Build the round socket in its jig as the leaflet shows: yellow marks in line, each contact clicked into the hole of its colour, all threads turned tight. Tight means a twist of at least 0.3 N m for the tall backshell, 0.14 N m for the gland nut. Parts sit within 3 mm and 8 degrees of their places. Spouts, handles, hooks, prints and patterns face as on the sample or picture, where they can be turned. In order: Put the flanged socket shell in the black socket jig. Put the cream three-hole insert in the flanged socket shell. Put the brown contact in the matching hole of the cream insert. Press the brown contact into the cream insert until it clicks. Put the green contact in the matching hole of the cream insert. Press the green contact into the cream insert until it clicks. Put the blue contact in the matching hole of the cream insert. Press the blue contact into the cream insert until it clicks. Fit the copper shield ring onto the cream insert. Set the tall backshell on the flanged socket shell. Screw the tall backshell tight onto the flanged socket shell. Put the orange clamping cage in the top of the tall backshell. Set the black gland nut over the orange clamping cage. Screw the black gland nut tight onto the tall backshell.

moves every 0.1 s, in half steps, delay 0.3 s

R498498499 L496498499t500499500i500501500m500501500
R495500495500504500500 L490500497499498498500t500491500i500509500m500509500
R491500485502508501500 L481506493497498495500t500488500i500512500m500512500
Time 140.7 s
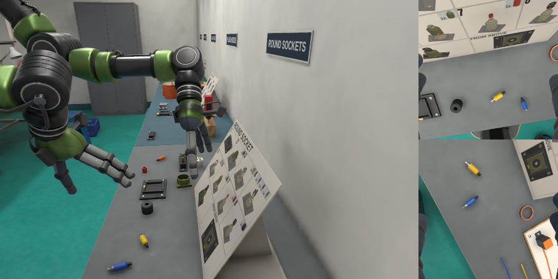C522 R445572366536590526593469479126t500425646i512574647m488574647e356524331 L498573396517599496485499401126t500575645i512426647m488426647e405511425

R485502469503518503500 L459514485492494490500t500489500i500511500m500511500
R480504451507530506500 L432524476486490484500t500489500i500511500m500511500
R476506436509540506500 L403536468481486476500t500489500i500511500m500511500
R474506427509546506500 L380544460477484471500t500489500i500511500m500511500
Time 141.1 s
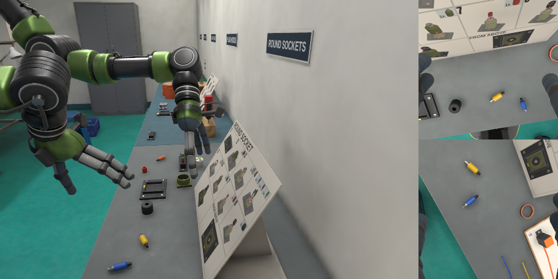C522 R444572365537590525592470475126t500425646i512574647m488574647e355525330 L496574395519598495486497401110t500564646i512438647m488438647e401513425

R471508422509548506500 L374546458477484469500t500489500i500511500m500511500
R472508420511548507500 L378544459479484470500t500497500i500502500m500502500
R472510420511550505500 L401536467484488475500t500485499i500511500m500511500
R474510421512550503500 L428528477489492480500t500500499i500501500m500501500
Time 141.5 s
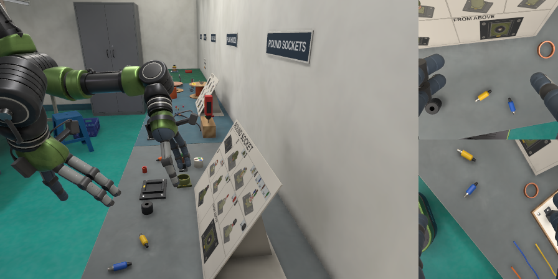C522 R441573356538590521586474456126t500425646i512574647m488574647e350527327 L482579390531594487492489401087t500553646i512449647m488449647e384523426

R472510420512550503500 L457516484493494488500t500487499i500511499m500511499
R474510421512550503500 L477508492t500503500i500499500m500499500
R473508422512550501500 Li500499500m500499500
R471510422512548501500
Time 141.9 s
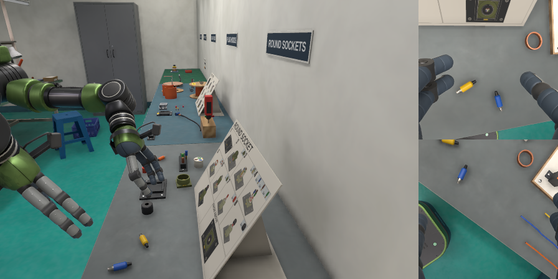C522 R437575343541590516572480433126t500425646i512574647m488574647e342529324 L467585385544588482496482402071t500544645i512456647m488456647e360530428

R469510421513548499500
R470508420511548499500
R472508420511550497500
R471510422511550497500
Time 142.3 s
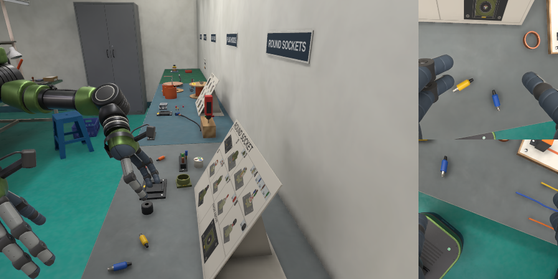C522 R433577330543589511551486415126t500425646i512574647m488574647e333530322 L466585384546587481497480402072t500545645i512456647m488456647e356531429

R471510422511550497500
R471510422510550494500
R472508420510550494500
R472508420510550492500
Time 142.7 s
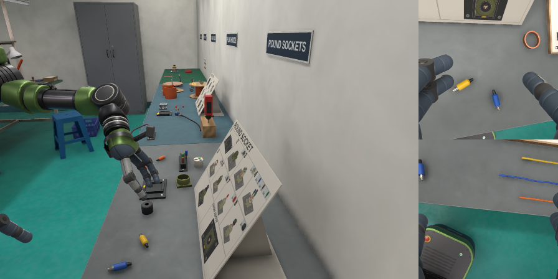C522 R429578317546588505526491404126t500425646i512574647m488574647e326531322 L466585384546587481497480402073t500546645i512456647m488456647e356531429

R470510420508550492500
R470510420508550492500
R470510420506550491500
R472510420506548491500
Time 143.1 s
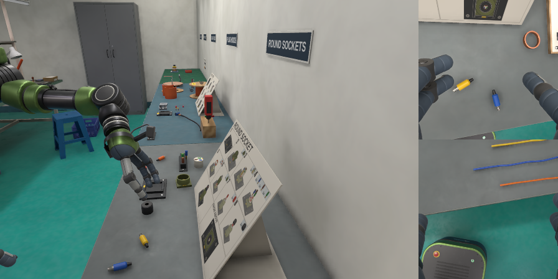C522 R425580304549587497499497400126t500425646i512574647m488574647e319531325 L466585384546587481497480402073t500546645i512456647m488456647e356531429

R471510422506548491500
R472508424505548489500
R474508433505542491500
R480506449502532492500
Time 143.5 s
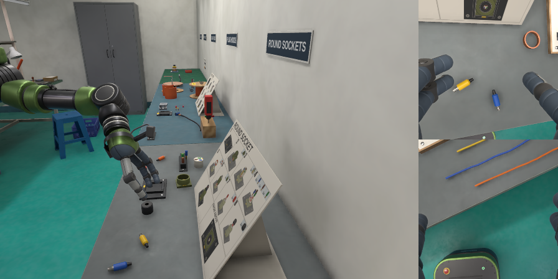C522 R420582291551585487472502404126t500425646i512574647m488574647e315531328 L466585384546587481497480402073t500546645i512456647m488456647e357531429

R486502467501522496500
R492502483
hold
hold
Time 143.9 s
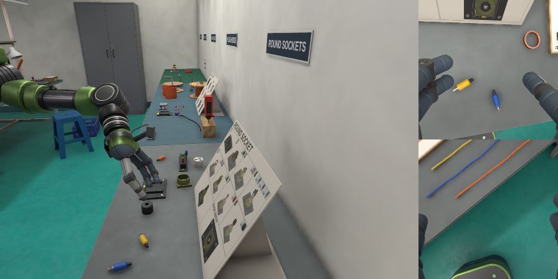C522 R417583280551583478451507413126t500425646i512574647m488574647e312531331 L466585384546587481497480402073t500546645i512456647m488456647e357531429

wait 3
R498498501
R498496501 L496498501
hold
hold
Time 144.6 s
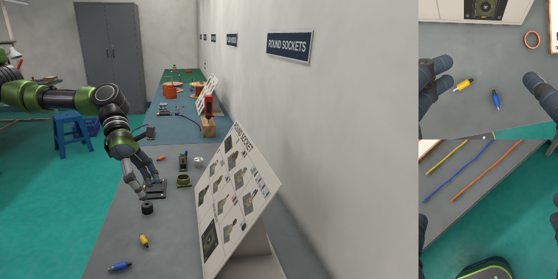C522 R416583279551583476449507414126t500425646i512574647m488574647e312531331 L466585384546587481497480402073t500546645i512456647m488456647e357531429

L498498501
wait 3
B501506500
B503515500
R499498504 B506525499
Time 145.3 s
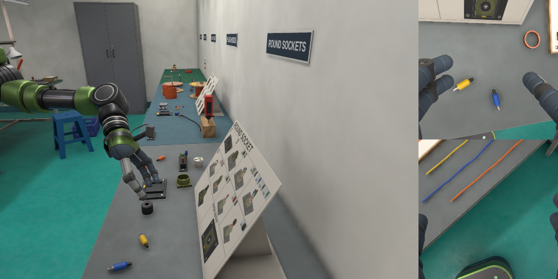C522 R416583279551583476449507414126t500425646i512574647m488574647e312531331 L466585384546587481497480402073t500546645i512456647m488456647e356531429

R501496511498500499500 B509534499
B511543499
B512550500
B513556499
